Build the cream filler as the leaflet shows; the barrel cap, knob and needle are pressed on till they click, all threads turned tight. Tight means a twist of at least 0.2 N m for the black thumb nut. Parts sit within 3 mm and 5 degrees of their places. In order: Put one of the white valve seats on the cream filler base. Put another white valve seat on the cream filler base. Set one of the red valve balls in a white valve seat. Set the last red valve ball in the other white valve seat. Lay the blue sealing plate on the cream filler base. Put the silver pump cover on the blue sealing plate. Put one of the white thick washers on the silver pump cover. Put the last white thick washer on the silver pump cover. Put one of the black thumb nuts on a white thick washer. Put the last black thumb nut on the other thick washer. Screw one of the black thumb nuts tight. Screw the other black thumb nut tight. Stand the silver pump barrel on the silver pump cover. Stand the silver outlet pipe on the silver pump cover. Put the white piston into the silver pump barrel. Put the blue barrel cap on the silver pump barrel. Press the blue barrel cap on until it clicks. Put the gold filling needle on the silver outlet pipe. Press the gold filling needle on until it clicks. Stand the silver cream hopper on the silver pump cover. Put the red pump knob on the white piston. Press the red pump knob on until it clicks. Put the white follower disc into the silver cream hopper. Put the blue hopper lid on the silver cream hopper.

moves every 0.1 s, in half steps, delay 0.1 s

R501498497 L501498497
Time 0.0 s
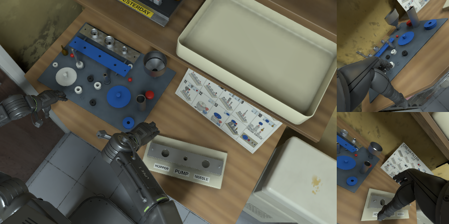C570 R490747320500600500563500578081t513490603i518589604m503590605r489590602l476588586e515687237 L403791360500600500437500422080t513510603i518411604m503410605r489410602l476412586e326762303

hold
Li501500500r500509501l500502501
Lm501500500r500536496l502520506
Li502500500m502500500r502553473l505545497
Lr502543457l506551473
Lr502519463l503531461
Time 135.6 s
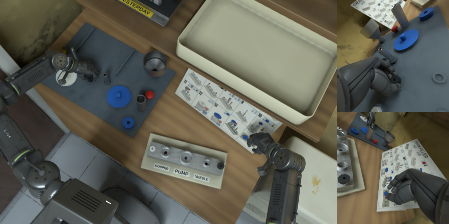C570 R591769318500600500461500592008t512529604i520550605m505550605r492534556l482532550e578728228 L430807400500600500402500481018t513477604i519446605m504445605r492466550l482466544e366746339

Lr500499498l500499498
hold
R494498492500492500500t500497500i500502500m500502500 L501484497
R483498480500478500500 L501460497r500499499
R473498469500464500500t500496500i500504500m500504500 L511430492
R466500461500456500500t500497500 L526404480
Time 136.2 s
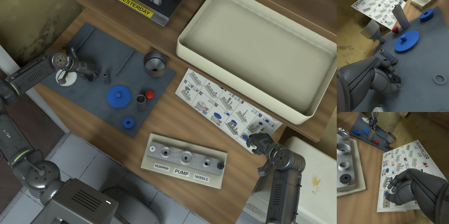C570 R590769318500600500457500590011t512527604i520551605m505551605r492534556l482532550e578728228 L431805400500600500402500481018t513477604i519446605m504445605r492465548l482465543e366745338

R462504459500452500500t500495500i500505500m500504500 L548396463
R461506460500452500500 L566406445
R460508462500452500500t500495500i500505500m500505500 L579426427
R457508466500452500500e501504497 L585446412
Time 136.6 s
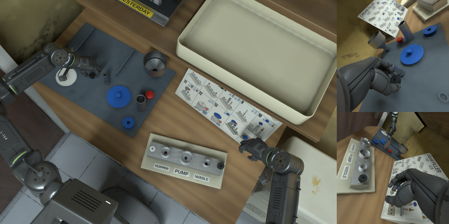C570 R584770311500600500433500574022t512522604i520557605m505556605r492534556l482532550e579730225 L439788394500600501402500481018t513477604i519446605m504445605r492464548l482465543e365743338

R455512470500450500500t500495500i500504500m500505500e500502504 L588464402500494500500
R454514472500452500500 L588478397500486500500e510494511
R452518478500452500500t500495500i500504500m500504500 L586488394499476498500e515494515
R451520480498452501500e497492520 L586494394499468498500e523496522
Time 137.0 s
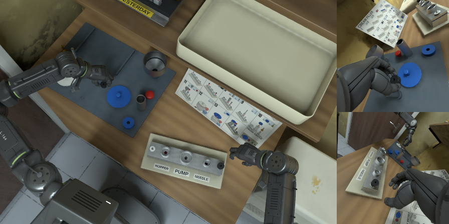C570 R576772306501600500415500552032t512517604i520561605m505561605r492534556l482532550e579730225 L453782378499600501403499476018t513477604i519446605m504445605r492464548l482465543e366742339

R451524485498452501500t501497500i500504500m500503500e495488525 L587498391499464498500t501479493l500499500e537498532
R453524488500452500500e493476533 L588498393499462498500e556498545
R461530494500458500500e492478531 L588496393499462498500
R473540496500470500500t500499500e494490528 L589494394499462498500
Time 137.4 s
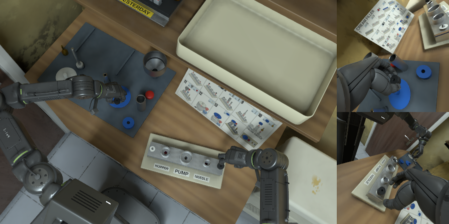C570 R569776304501600500404500527038t513514604i520565605m505565605r492534556l482532550e578727229 L468782361499600501410499457018t512477604i519446605m504445605r492464548l482465543e374741345

R485538497500482500500 L591492393498462496500e625486565
L591490393498460496500e648464562
L590492392499460498500e672440552
R498502496 L587492391499462498500e687394528
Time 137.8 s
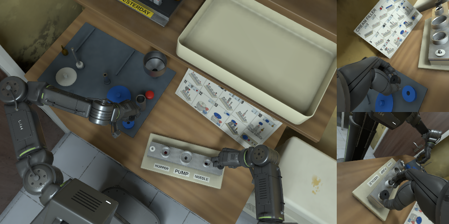C570 R566782304501600500401501516039t513513604i520566605m505565605r492534556l482532550e577728231 L483781343499600500421499439018t512477604i519446605m504445605r492464547l482465543e397737356

L584496393502466499500e696364499
L577500394502470499500e693364471
L562512411502478499500e663396457
L538528439e613436461
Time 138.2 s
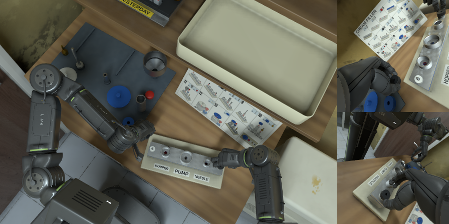C570 R566782304501600500401501516039t513513604i520566605m505565605r492534556l482532550e577727231 L497780326499600500434500425018t512477604i519446605m504445605r492464547l482465543e428716354

L517532468e563468474
L502522487
L498510496
hold
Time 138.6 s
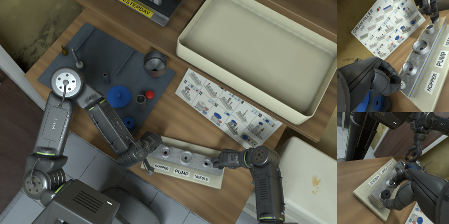C570 R566782303500600500401500516039t513513604i520566605m505565605r492534556l482532550e577728231 L501785320500600501437500422018t512477604i519446605m504445605r492464547l482465543e436712351

hold
hold
hold
hold
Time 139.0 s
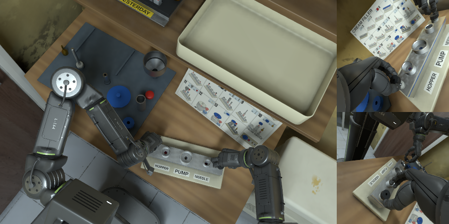C570 R566782304500600500401500516039t513513604i520566605m505565605r492534556l482532550e577728231 L501785320500600500437500423018t512477604i519446605m504445605r492464547l482465543e436712351

R494498501 L496500500
hold
L496500500
L496500500500498500500
hold
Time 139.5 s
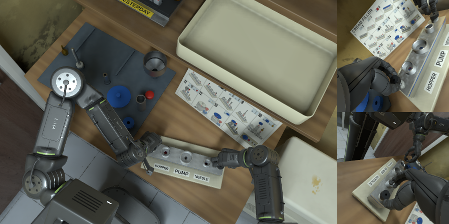C570 R566782304501600500401500516039t513513604i520566605m505565605r492534556l482532550e577727231 L501785320500600500437500423018t512477604i519446605m504445605r492464547l482465543e436712351

hold
hold
hold
Lt501479493m501511495
hold
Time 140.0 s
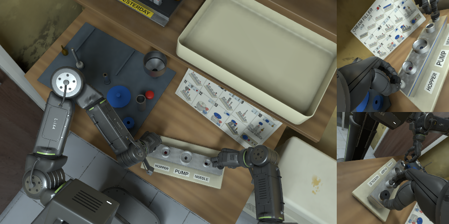C570 R566782304500600500401500516039t513513604i520566605m505565605r492534556l482532550e577728231 L501785320500600500437500422018t512477604i519446605m504445605r492464547l482465543e436712351

hold
R498514501t500501500i500499500 L497504499e500496500
R499528503499498503500t500502500i500498500m500498500 L496510500e504492495
R499536503t500505500i499498500r500500499 L496512500e505488493
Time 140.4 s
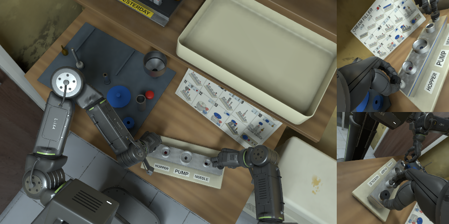C570 R566782304500600500401500516039t513513604i520565605m505565605r492534556l482532550e577728231 L501786320500600500437500422018t511477604i519446605m506445605r492464547l482465543e436712351

R498534501t500502500i500498500r499500500 L496512500e507486492
R497524499t500506500i500493500m500494500r499500500 L496510500e507486492
R497514499t500510500i500488500m500489500r500500501 L496508497e509486491
Rt500503500i500499500m500499500r501500500 L496508497e509486491
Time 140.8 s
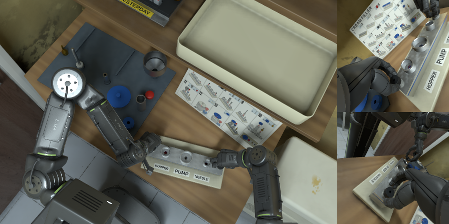C570 R566788304499600500401499515029t513519604i520560605m505560605r491534555l482532550e578730232 L501788320500600500437500422018t511477604i519446605m506445605r492464547l482465543e438709349

Ri500499500m500499500 L497508499e509486491
Rt500502499i499498499m500498499 Le505490493
Rt500508498i499494499m500495499r500500498l500501498 L497504499
Rt501512497i499493498m500493498r500500497l501500498 Lt503479493m499512495
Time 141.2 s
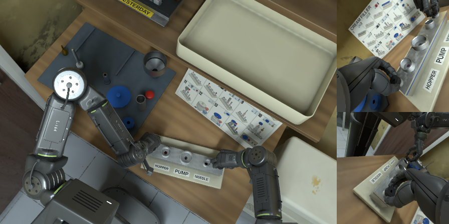C570 R566789304499600500401499515022t513522604i520557605m505557605r492534555l482533550e578731233 L501789320500600500437500422018t511477604i519447605m506445605r492464547l482465543e439707348

Rl501500498
Rt501510498r500500498l501500498
Rr500500498
R499498498500506500500t501516495i499491498m499492497r500500498l500500498 L497500499500506500500
R499498498500514500500t502519493i499489497m499490496r500500498l500500498 L497498499500516500500
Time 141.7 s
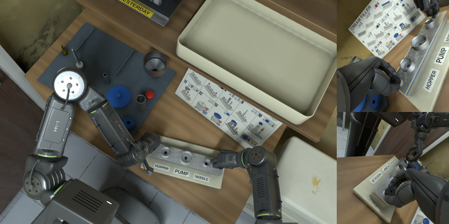C570 R566789304499600500401499516020t513523604i520556605m506556605r492534552l483533547e578731232 L501789320500600500437500422018t511477604i519447605m505445605r492464547l482465543e439707348

R499498498499540498500t502520493m499489496r500500498 L496496500498542501500
R499498498499576498500i498489497r500500498l500500498 L496498500498576501500e424508522
R498498496499606498500i498488497m500488496r500501498l500501498 L495498498500606500500e406504520
R498498496502622499500 L496498497500622500500e405504516
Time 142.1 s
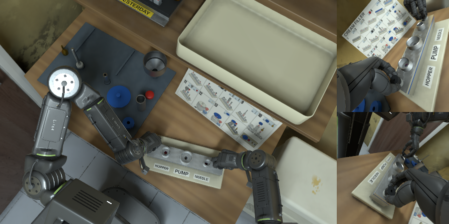C570 R566789304500600499409500541019t513525604i521555605m505556605r492534549l482533544e579730224 L500789321499600499418499442018t513477604i519447605m505446605r492464548l482465543e429708350

R498498496503620501500e497486418 L495498498499622498500e416514512
R497498499503608501500r499501499l500501499e496498432 L497498499499608498500e443510507
R497498499503596501500 L497498499498596496500
R497498499503590501500e497494468 L500498500501588497500e485514506
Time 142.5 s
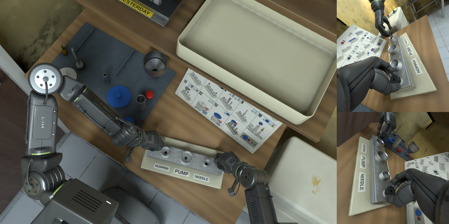C570 R566789304500600499454501589018t513525604i521555605m505556605r492535548l482534543e578728212 L500789320498600500400498505018t513476604i519445606m505445605r492464547l482465543e419708351

R496498497503588501500e498500479 L501498502501586497500e483566527
R497498499502588499500e501510488 L500498500498588496500
R497498499500596500500 L498498501497598499500
R499500498500610500500 L497498499497610499500
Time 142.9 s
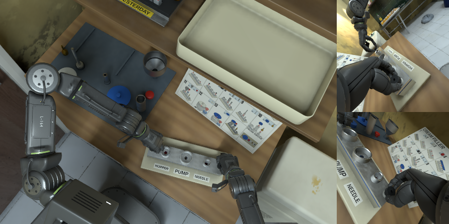C570 R566789304500600499502501600018t512524604i521555605m505556605r491535547l482535543e578729209 L500789321499600501415498552018t514476604i519446605m505445605r492464547l482465543e416720356

R499500498502622499500 L499498498497622499500e552582518
R497498499501628497500e500476581 L499498498497628499500e576558507
R497498499501632497500e491458607 L499498498497632499500e597532499
R498498501501632497500e475428628 L499498498497632499500e607502484
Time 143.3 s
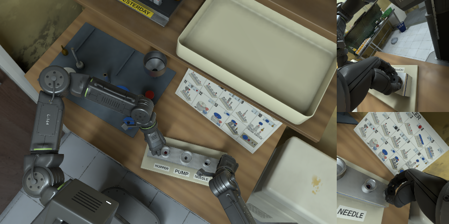C570 R566789304499600499565501576018t513524604i521555606m505556605r491535547l482535543e578725220 L500789321499600501467499594018t514476604i519446605m505445605r492464547l482465543e427731358

R497498499501614497500e461416624 L499498498499616498500e602476475
R499498498500584496500e459424598 L499498498500584500500e579462474
R499498498500552496500t502510497i499495498m500494498e466446565 L499498498500552500500t499489497i500506498m500506498e554464478
R499498498499528498500t501500500i500501500m500500501e476464540 L499498498503528501500t499500500i500501500m500500501
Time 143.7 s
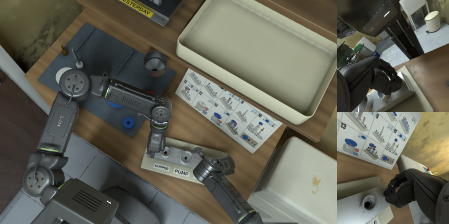C570 R566789304499600501595501530018t512524604i521554605m505556605r491535547l482535543e574716233 L500789321500600499523500597018t515476604i519446605m505446605r492464547l482465543e438728355

R499498498499508498500t501500500m500501500e483472520 L499498498503508501500t500501500i500499500m500499500e513482491
R499498498500488500500t501499500i500502500m500502500e489478501 L499498498503488501500t500501500i499498500m500498500
R498498496500458500500t501499500i500502500m500502499 L499498498500458500500t500501500i499498500m500498500
R498498496500422500500t500498500i500503500m500503500e525526428 L497500499500422500500t499502500i500497500m500497500e441488513
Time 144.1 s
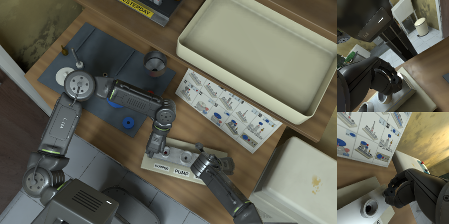C570 R566789304500600500597500523023t512521604i521556605m505558606r491535547l482535543e570709236 L500789321500600500529500596023t515479605i519444606m505444605r492464547l482465543e440724354

R496498497500394500500t500496500i500505500m500503500r500499502l500500502e542568392 L497500499500392500500t499504500i500494500m500495500r500500501l501502502
R498500496500378500500i499504500r500499505l500499502e546604372 L497498499500378500500t498503500m500497500r500503503l500501502e407484513
R500498496502372499500l500498505e534610376 L499498498500372500500i500498500m500498500r500502505l500501503
R504498495502370499500l500499503 L497498499499370498500r500501503e422458494
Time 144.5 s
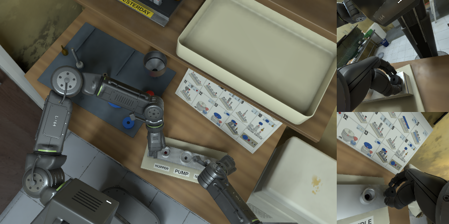C570 R565789304499600499568502573030t512518604i521561605m505561605r491534551l482534545e577722218 L500789321499600501471499596031t513482605i519438606m505439605r492466550l482466544e426720356

R505496497504376498500r500500502 L497496499499376498500r500500502l501502503e442442483
R504496500504388500500r500500502l501500501 L496496497498388496500r500500502l501502503e471422470
R503496501504398500500l501500501e502524483 L500496496498400496500
R501496502505418502500r500500502l500500501 L500496496498418496500r500500502e554362417
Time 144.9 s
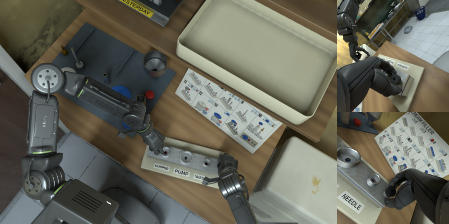C570 R565789304500600498505502600031t512517604i520561605m505561605r491534554l482533548e578728209 L500789321499600501416498555031t513483605i519439606m505439605r492467553l482468548e420707351

R502496499505436502500l500500501e506530503 L497496495497438499500l500500501e536414445
R499498498503452501500l500500501 L496496493497454499500r500500501
R497498499502458499500l500500501 L495498496497460499500r500500501e469552536
R495498503500462500500 L497498504499460498500l500499501e467568545
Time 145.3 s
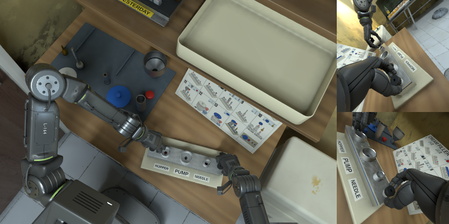C570 R566789304499600500469499595031t512517604i520561605m505561605r491534555l482533549e578732210 L500789320499600500402499522031t513483605i519439606m505439605r492467555l482468549e422700347

R496498502500462500500 L497498504501462497500
R497500499500462500500l501500501 L500498500502462499500
R499500498500442500500 L501500497502442499500
R499500498500414500500t500501500i500498500m500498500 L499500498500412500500t500498500i500502500m500502500e535528511
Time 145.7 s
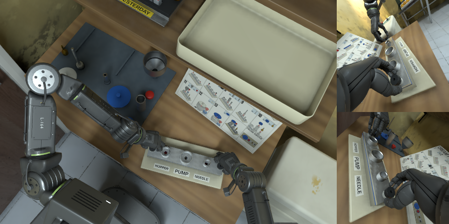C570 R566789304499600500449500586031t512517604i520561605m505561605r491534555l482533550e579734213 L500789321499600500400499500031t513483605i519439606m505439605r492467555l482467550e420708351

R497498499500388500500t501502500 L499498498499388498500t500495499i500503499m500502499
R498498501502376499500t501508499i499496499m500496499r500500499l500500499e499512600 L500498500501376497500t500499500i500502500m500501500
R496498502503394501500t500502500i500497500m500497500r500499500l500499500 L500496500501394497500t500495500i500505500m500505500e596486477
R497498499501424502500t500503500i500495500m500495500e492490570 L499498498502424499500e579472470
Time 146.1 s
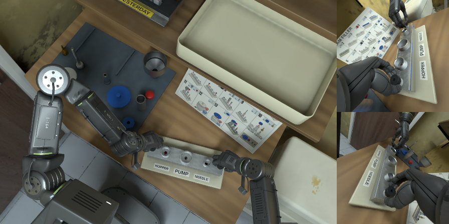C570 R566789304500600500409500541024t513522604i520558605m505558605r491534555l482533550e579736227 L500789321499600499419499442026t513480604i519441605m505441605r492467555l482467550e432710351

R496498497500464500500t500499501i500501500m500495500r500500501l500500501 L496498497502464499500t500495500i500506500m500505500
R496496497500498500500t500501500i500499499m500499499 L496498497503496501500t500498500i500502500m500501500
R496498497499540498500t501509498i499495499m500495498r500501498l500501499 L496500497501540502500t502489497i500505498m500505498r500499499l500500499
R499498498499580498500t502518495i499491498m500492496r500500497l501500498 L496500497500580500500t503481494i499509497m500509496r500500498l500500498
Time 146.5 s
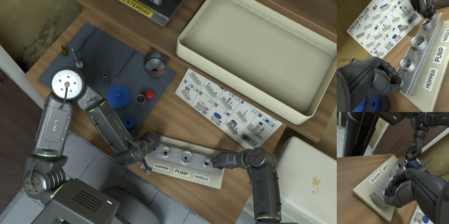C570 R566789304499600500402499520023t513521604i520558605m505556606r492534556l482533550e578735230 L500789321500600500433500425022t512478605i520444606m505444606r492467555l482467550e437707348

R498498496499610498500t502520493i499490497m500490495l501500498 L496500497500610500500t503477492i499511496m499511495r500500497
R498498496502624499500t502520493i499489497m499488495r500500498l501500498e499484408 L496498500500624500500t502481493i499508497m499510496l501500498e401514518
R497496499503618501500r500500498l500500498 L497498499500618500500t501480493i498510497m500511496r500500498l501499498e423514513
R497496499504604503500r500500498l500500498 L497498499499604498500r500500498
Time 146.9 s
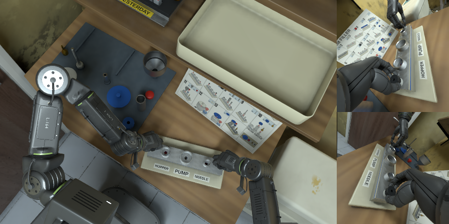C570 R566790304501600499432502573019t513524604i520555605m505556605r492534553l483533548e579732215 L500789320498600500402498478018t515475604i520445605m504444605r492466552l482467548e421709352

R497496499504592503500i498489497r500500498l500500498 L497498499498592496500t499481493m500512495r500500498l500500498e485478490
R499496498503586501500 L500498500498584496500r500500498l500500498e490506503
R497496499502586499500r500500498l500501498e497496481 L501498502499584498500e483564527
R497498499502588499500 L501498502499586498500r500500498l500500498
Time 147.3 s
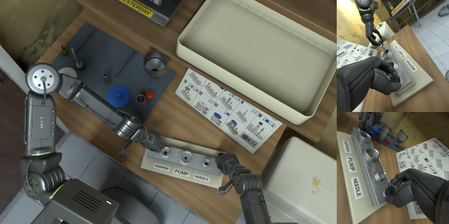C570 R566789304500600499479500598019t513525604i520555605m505556605r492534550l482533546e578729209 L500789320499600501405499531018t514475604i520446605m504444605r492466550l482466545e418711353

R498498501502598499500 L500498500497598499500
R500498500502610499500r500501498l500501498 L500498500497612499500
R500498500502622499500 L500498500497624499500t497480493m500510496r499499499l500499499e554582517
R500498500501628497500e501478583 L499498498497630499500e578556506
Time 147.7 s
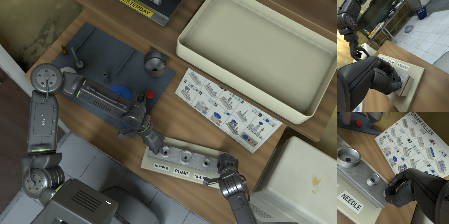C570 R565789304499600499527501596018t512525604i520555605m505556605r492534549l482534544e578729210 L500789321499600502430498571018t516476604i520445605m504445605r492467548l482466544e418724357

R498498501501630497500e491452611 L499498498497632499500e597532494
R498498501501630497500m500488496r500501499e471420630 L501498497498630501500e609500483
R500496500501612497500e460412621 L501498497498612501500t496481493r500499499e601474476
R499496498501582497500e459424594 L501498497498580501500e579462474
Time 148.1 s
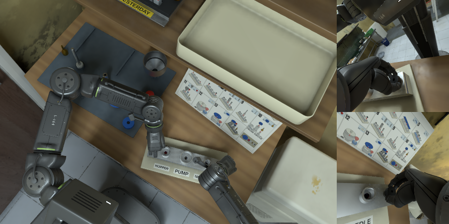C570 R565790304499600500589501546018t512524604i520554605m505555605r492535547l482535543e575719230 L500789321501600501505499600018t515475604i520445605m504445605r491466548l482465543e435729356

R501496497501548497500 L501498497500546500500
L501498497501522502500
Rt503513496i499493498m500492497r499501500
hold
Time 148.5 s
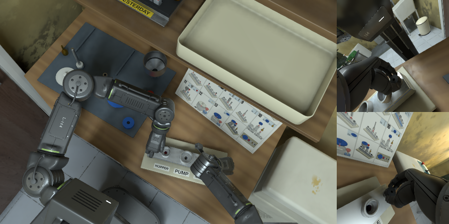C570 R566789304501600500598499520019t512523604i520554605m505555605r492535547l482535543e572713237 L500789321501600499532500595018t514475604i520446605m504445605r492465547l482465543e441726354

hold
hold
hold
Lt495481493r500499500l500499500
R501496497
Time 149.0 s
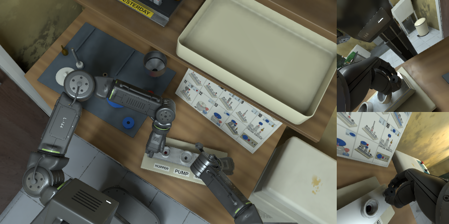C570 R566789304501600500598499519019t513523604i520554605m505555605r491536547l482535543e572713237 L500789321500600500533500594018t514476604i520446605m504445605r492465547l482465543e441726354

hold
hold
R501496497500502500500t502510498i499495499m500495498e492488506 L502498495502502499500t497486496i499507498m500508497e507492496
Rt500503500i500499500m500499500e489482508 Lt499496499i500502499m500503499e509484495
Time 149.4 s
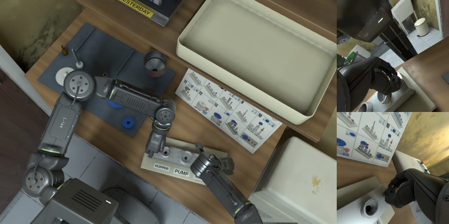C570 R566789304500600500598499519019t513523604i520554605m505555605r491536547l482535543e572713237 L500789321500600499533500594018t512476604i520446605m504444605r492464547l482464543e441726354

R501496497500492500500t500499500i500501500m500501500e488476504 L503498496500492500500t500501500i500499500m500499500
R500498496500474500500i500502500m500502500e497484486 L501498497501474502500t500501500i500498500
R500498496500440500500t500499500i500502500m500502500e515508447 L501498497501440502500t499501500i500498500m500498500
R498500496500408500500t500499500i500503500m500503500e535548407 L498498496501406502500t499502500i499498500m500498500
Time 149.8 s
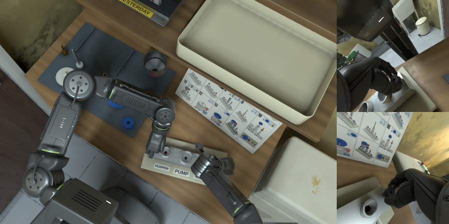C570 R566789304501600500596499527024t513520604i520556605m505556606r491536547l482535543e571710235 L500789321500600500526500597022t513478605i520443605m504443605r492464547l482464543e439723354

R496500497501384502500t500497499i500504500m500504500e544588377 L499498498500384500500t500504500i499496500m500496500r500500501l500500501e409490516
R498498496500374500500m500504500r500500501l500500501e539604373 L497498499500374500500t500504500l500501503e403492513
R502498495502370499500t500499500i500502500r500499504l500500502e524594386 L497498499500370500500i500497500m501498500r500502505l501502505
R503496496504370498500i500501500r500499503l501498503 L496498497499372498500r500501503l500501503e430442487
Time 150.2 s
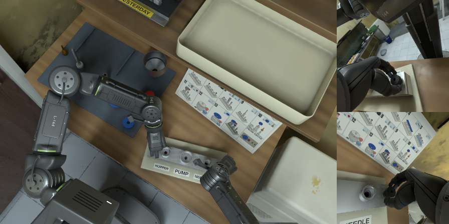C570 R565789304499600499561502579030t513517604i521560605m505561606r491536548l481535543e577724215 L501789321499600501462499593030t513482605i519439605m504439605r492464548l482465545e424720356

R504496498504380500500r500499505l500499503 L496496497499380498500r500502504l501502503e457426475
R502496499504390500500i499501500r500500503 L500496496498392496500r500502503l500501502
R503496501504406500500r500501503l500500501 L500496496498406496500r500501503l501501502e545356418
R501496502505428502500r500500502l501500501 L497496495497430499500e548384427
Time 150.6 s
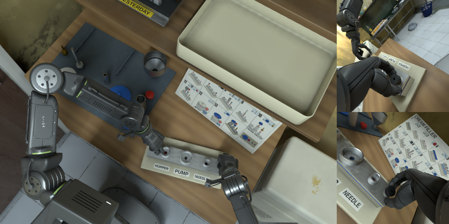C570 R566789304500600499498501600031t513518604i520561605m505561606r491535553l481534546e578728209 L500790321499600501412498548031t512483605i519439605m505439605r492467553l482467549e422703349

R500496500504446500500l501500501 L495496494497448499500l500500501e512462476
R498498501503458501500l500500501 L495498496497460499500r500499501e479528520
R496498502500462500500r500499501l500500501 L496498502499462498500
R496500502500464500500l500500501 L497498504501462497500
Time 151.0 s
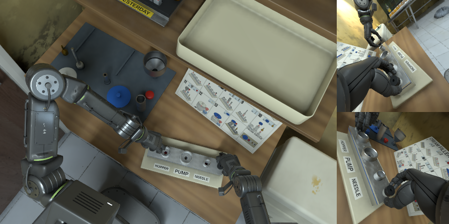C570 R566789304500600501469499595031t513518604i520561605m505561606r491535554l482533547e578730210 L500789320499600500402499522031t512483605i519439605m505439605r492467555l482467550e423698346

R497498499500464500500l500500501 L500498500501462497500
R498498496500458500500r500500501l500500501 L501498497502456499500
R498500496499432498500 L501498497500430500500
R499500498500402500500t500502500i500497500m500497499l501499501 L499498498500402500500t500497500i501503500m500503500e548524509
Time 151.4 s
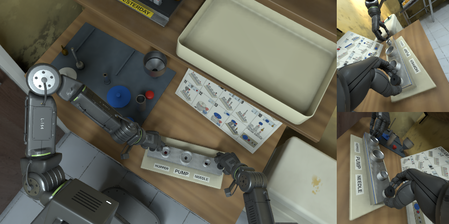C570 R566789304500600500446500584031t513518604i520561605m505561606r491534555l481533549e579733214 L500789320499600500400499495031t512483605i519439605m505439605r492466555l482467550e421707351

R498498501500382500500t500506499m500496499r500500499 L500498500499382498500t500494499i500503499m500503499
R498498501501380502500t501512498i500494499m500494498r500500497l501500498e497512601 L500498500501380497500t500497500i500502500m500503500e600496484
R498498501501404502500t501517495i499492498m500492497 L499498498501406497500t500496500i500504500m500505500e592480472
R497498499501438502500t501517495i499491498m500491497e492492558 L498498496504440498500t500502500e567470469
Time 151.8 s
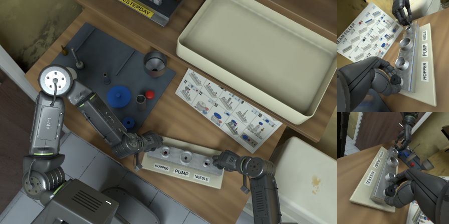C570 R566789304500600500407500535021t513524603i520558605m505558604r491534554l482533548e579735228 L500789321499600499422499437025t512479604i520441605m505442605r492466555l482467550e434708350

R496496497500478500500t501517494i499489497m500490497r500500498l500500498 L498498496502478499500i500504500m500505500
R496496497500514500500t500510497i499492498m500493498r500500498e499486494 L496498497501514502500i500504500m500501500
R496498497499558498500t501512496r500500498l500500498 L496500497501556502500i500505500
R496498497501594497500t501514496i499492498m500492498r500500498l501501498 L495500498500594500500t501495499i500502499m500504498
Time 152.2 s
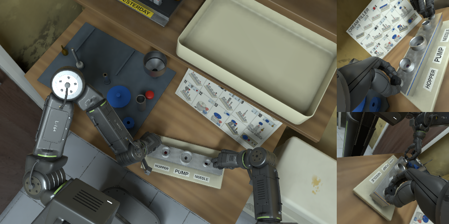C570 R566789304499600500403499524019t513525603i520557605m505557605r491534552l482533546e579733228 L501789321500600500430500429023t512481604i520445605m505445606r492466555l482467550e435706348

R498498496501618497500t502517494i499491497m499491497r500500498 L494500497500618500500t501487497i499505498m500507497r500500498l501499498
R498498496502624499500t502518494i499490498r500501498l500501498 L495500498500624500500t502480495i498509497m500510496e403532526
R496498497503616501500t502517494r500501498 L495498498499616498500t502480494i498511496m500512495r500500497l501500498e426532519
R497498499504604503500i499490497 L496500497499604498500t502482494i498512496l500500498e459514508
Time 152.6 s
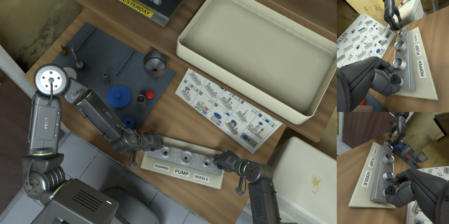C570 R566789304501600499436502577019t513526603i520558605m505556605r492534549l482534544e579731214 L500789321498600500401498484019t513476604i520445605m505445605r492466553l483467548e420709352

R497498499504594503500 L497498499498594496500r500500498l500500498e480510504
R497498499503590501500r500501499l500501500e493480479 L500498500498590496500r500500498l500500498e482550521
R495496498502590499500e498496488 L500498500498590496500r500500498l500500498
R496498500502596499500 L500498500499596498500
